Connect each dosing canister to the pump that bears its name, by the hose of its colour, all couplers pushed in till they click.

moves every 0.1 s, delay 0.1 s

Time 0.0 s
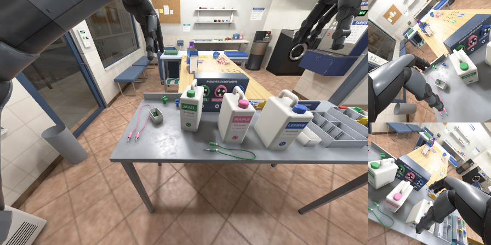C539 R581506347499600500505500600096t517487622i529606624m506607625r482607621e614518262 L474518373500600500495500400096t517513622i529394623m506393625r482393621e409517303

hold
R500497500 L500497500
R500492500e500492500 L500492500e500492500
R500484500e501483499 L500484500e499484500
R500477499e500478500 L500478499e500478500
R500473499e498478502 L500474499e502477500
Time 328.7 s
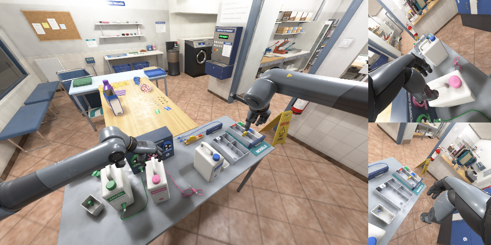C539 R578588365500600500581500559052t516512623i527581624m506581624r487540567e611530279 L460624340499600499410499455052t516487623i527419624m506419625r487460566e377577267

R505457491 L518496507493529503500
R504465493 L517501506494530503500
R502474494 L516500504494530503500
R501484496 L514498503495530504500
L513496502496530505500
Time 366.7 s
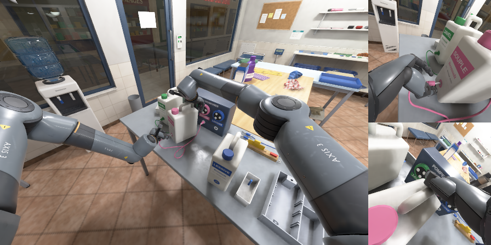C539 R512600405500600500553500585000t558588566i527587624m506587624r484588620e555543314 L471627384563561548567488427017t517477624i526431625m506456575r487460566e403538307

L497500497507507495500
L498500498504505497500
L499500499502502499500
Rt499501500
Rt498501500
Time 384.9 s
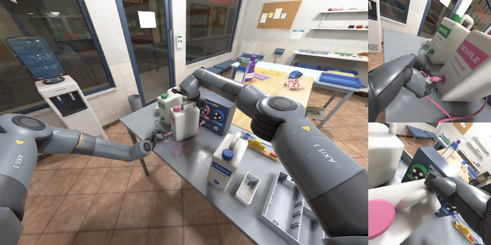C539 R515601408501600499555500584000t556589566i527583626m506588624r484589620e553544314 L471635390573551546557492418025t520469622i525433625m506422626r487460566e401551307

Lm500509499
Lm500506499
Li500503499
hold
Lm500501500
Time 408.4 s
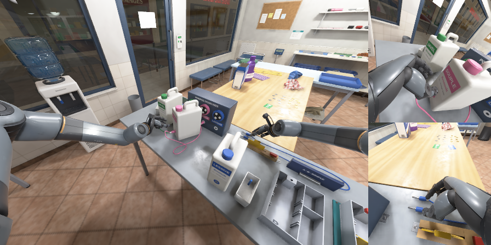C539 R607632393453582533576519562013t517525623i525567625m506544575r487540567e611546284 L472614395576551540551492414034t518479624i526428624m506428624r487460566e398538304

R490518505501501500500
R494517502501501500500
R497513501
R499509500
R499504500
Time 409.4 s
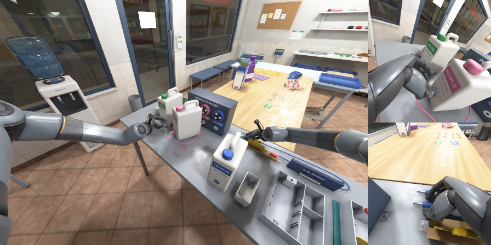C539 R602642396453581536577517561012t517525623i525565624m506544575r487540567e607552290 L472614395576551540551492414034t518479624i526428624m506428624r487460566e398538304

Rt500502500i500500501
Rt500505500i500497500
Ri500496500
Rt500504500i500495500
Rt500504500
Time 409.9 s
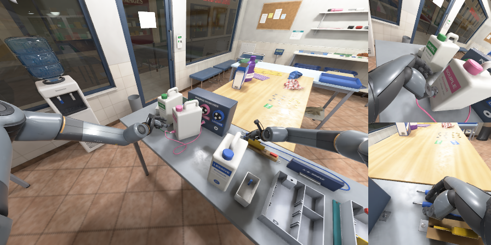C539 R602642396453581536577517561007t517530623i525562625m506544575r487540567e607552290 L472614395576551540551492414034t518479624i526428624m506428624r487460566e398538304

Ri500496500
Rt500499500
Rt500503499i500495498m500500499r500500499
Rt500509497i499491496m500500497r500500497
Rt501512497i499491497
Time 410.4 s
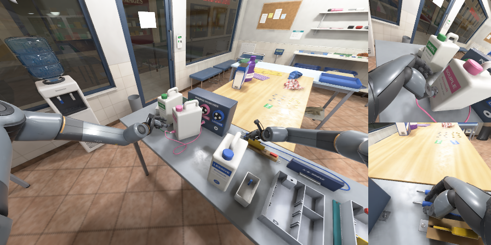C539 R602642396453581535577518561004t517531623i524558624m506544575r487540566e607552290 L472614395576551540551492414034t518479624i526428624m506428624r487460566e398538304

Rt501507499i500496499m500500497r500500497
R500498500t502505499i500497499m500500497r500500497
R500495500m500500497r500500497
R500492500m500500497r500500497
R500490500t501504499m500500497
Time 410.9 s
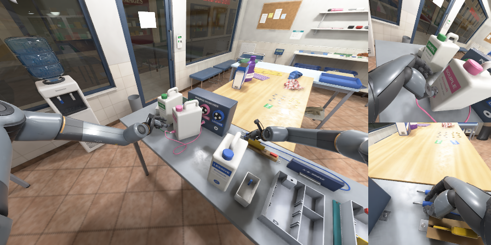C539 R602641396453581535577518561003t517532623i525559625m506544570r487540561e607550289 L472614395576551540551492414034t518479624i526428624m506428624r487460566e398538303

R500487500
R500487500m500501498r500501499
R500487500
R500489500
R500492500
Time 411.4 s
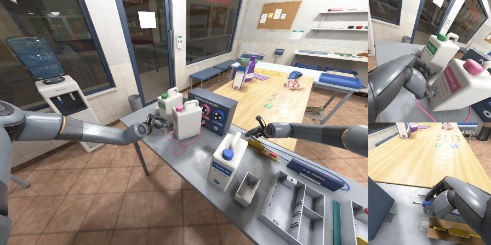C539 R602635396453581535577518561003t517532623i525559624m506545566r487541559e608546288 L472614395576551540551492414034t518479624i526428624m506428624r487460566e398538304

R500497500
R500500500
hold
hold
hold
R487498499498505498500t502505498i500495498m500500499r500501499
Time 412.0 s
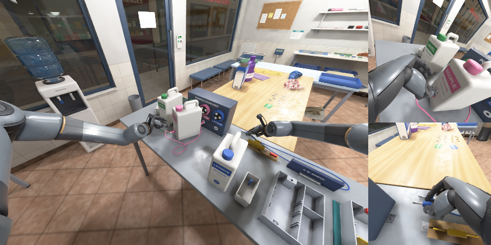C539 R602633396453581535577518561003t517532623i525559624m506545566r487541559e608546288 L472614395576551540551492414034t518479624i526428624m506428624r487460566e398538304

R476495498496509495500t502506498i500494498e468462526
R471489499496513494500t502508498i500493498m500500498r500501498e461460526
R469489497495516494500t501509498i499491497e464470521
R473490496495518497500t502510498i499489497e476484513
R478494494495519501500t502512497i499488496m500500499e490497506
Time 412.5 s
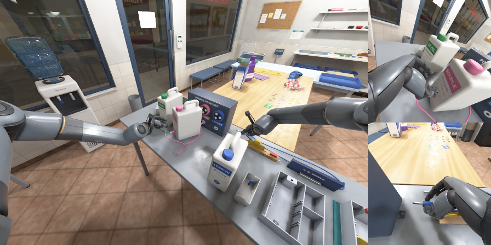C539 R591631395465586537588516546003t517533623i525559624m506545565r487542557e594531298 L472614394576551540551492414034t518479624i526428624m506428624r487460566e399538303

R481497493495518503500t503510497i499490496e498505503
R482498494495517505500t503507498i499492497r500501499e501508502
R482499493495517506500t504505499i500494498e501509502
R482498493496518506500e499508503
R483499492497518505500r500499500e496506504
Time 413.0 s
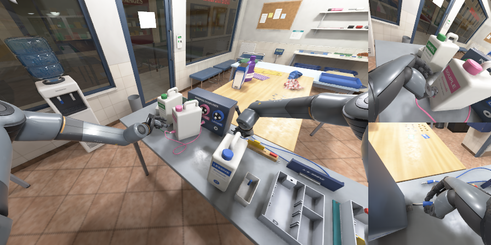C539 R579629392472587540596526512002t516533623i525558625m506545564r486543556e592532300 L472614395576551540551492414034t518479624i526428624m506428624r487460566e398538304

R484501491498518505500r500499501e493503505
R485502490499518505500e492501505
R484502490499517505500e491499505
R489502492499512504500e496502503
Re499501501
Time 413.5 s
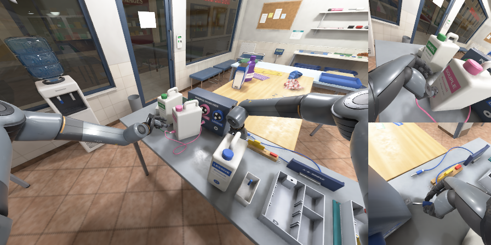C539 R571630387478586546591535478003t517532623i525559625m506545564r487542557e588534303 L472614395576551540551492414034t518479624i526428624m506428624r487460566e398538304

R500500499
hold
R500500500500500500500
R497500499500505501500
R492501496500511502500
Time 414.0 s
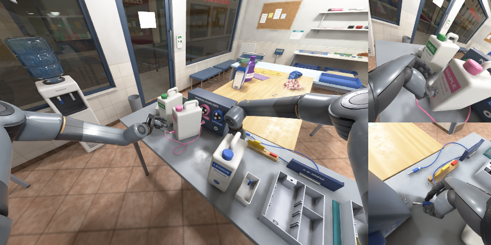C539 R570630386478586546589537474003t517532623i525559625m506545564r487542557e588534303 L472614395576551540551492414034t518479624i526428624m506428624r487460566e398538304

R488502495500515503500
R486502494500517504500
R486502494500517504500
R486502494500518504500
R485502494500518504500
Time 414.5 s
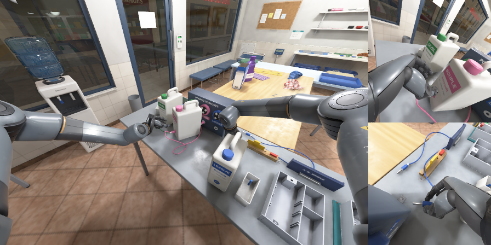C539 R563631383487585552575542449003t517532623i525559625m506545564r486542557e583537306 L472614395576551540551492414034t518479624i526428624m506428624r487460566e398538304

R485502495501518504500
R483502498502518504500
R480502501504517505500
R478503505506516505500
R475503511508515504500
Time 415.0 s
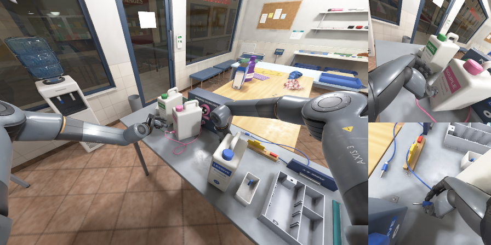C539 R555632382498582557552549430003t517532623i525559625m506545564r487542557e579539308 L472614395576551540551492414034t518479624i526428624m506428624r487460566e398538304

R474502517511512502500
R474502521513509501500
R479501519512506500500m500500501
R485501515509503499500t502508498i499492497
R492500510506501499500t502506499i500494498m500501500
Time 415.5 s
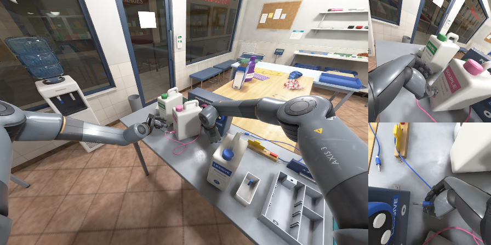C539 R542633393509569572535566433003t517532623i525559625m506545564r487542557e567544313 L472614395576551540551492414034t518479624i526428624m506428624r487460566e398538303

R497500504m500500499
R500500501501500500500t502506498
Rm500499500
hold
hold
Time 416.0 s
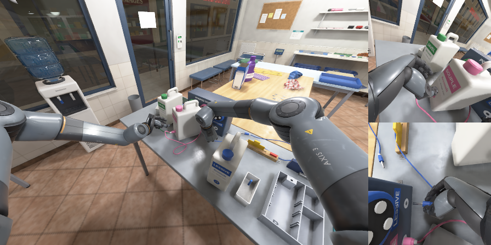C539 R540633395510566575535568435003t517532623i525559625m506545564r487542557e565544313 L472614395576551540551492414034t518479624i526428624m506428624r487460566e398538304

hold
hold
R502499503501500499500
R504499506502501498500
R505500506
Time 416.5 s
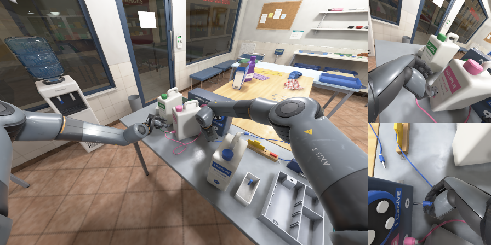C539 R541633396511565576536568436003t517532623i525559625m506544564r487542557e564545313 L472614395576551540551492414034t518479624i526428624m506428624r487460566e398538304

R505501504501500499500
R503500503
hold
hold
hold
R502500500498499502500
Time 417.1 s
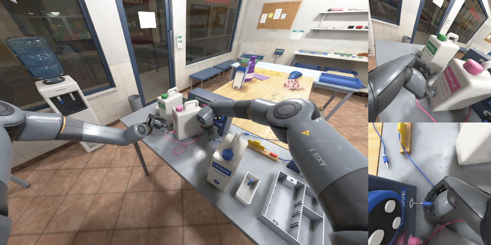C539 R542633398512564576536569437003t517532623i525559625m506544564r487542557e564545313 L472614395576551540551492414034t518479624i526428624m506428624r487460566e398538304

R504500502497498503500
R505499503498498502500
R504499504
R504499504
R503499503
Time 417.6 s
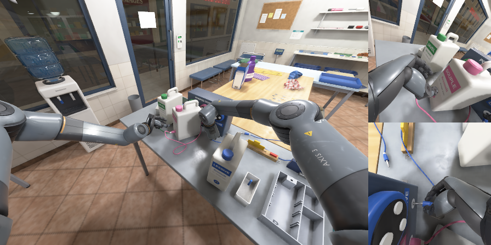C539 R544633399508566574536568436003t517532623i525559625m506544564r487542557e566546313 L472614395576551540551492414034t518479624i526428624m506428624r487460566e398538304

R503499503
R503500502
R503500502
R503500503
Rt502507498i499492497
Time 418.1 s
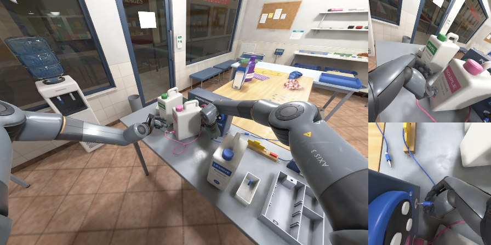C539 R545633400508566574536568436002t517533623i525559625m506544564r487542557e566547313 L472614395576551540551492414034t518479624i526428624m506428624r487460566e398538304

Rt502509498i499490496
Rt502510498i499489496m500501500r500500499
Rt503512497i499488496
R502499501t502509497i499490496
Rt501503499i500497499m500499500r500500501
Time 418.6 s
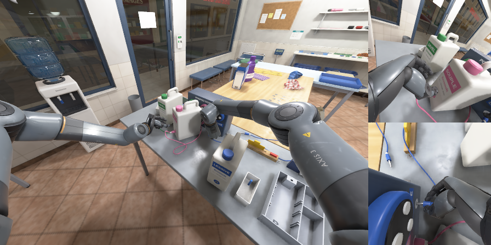C539 R546633401508566574536568436002t516533623i525558625m506545564r486542556e566547313 L472614395576551540551492414034t518479624i526428624m506428624r487460566e398538304

Rt500499500i500501500m500499500r500500501
Rt500498500
Rt501498500i500502500
Rt501497500i500502500
Rt501494500i501507500m500500502r500499501
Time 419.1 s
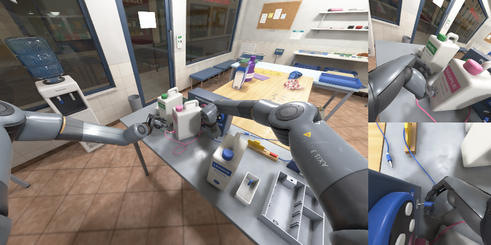C539 R546633401508566574536568436004t516531623i525560625m506544564r487542557e566547313 L472614395576551540551492414034t518479624i526428624m506428624r487460566e398538304

Rt500492500i501509500m500500506r500499505
R499500500r500499505
Rm500500506r500499506
Rm500500505r500499505 L499500500
Ri500501500m500500504
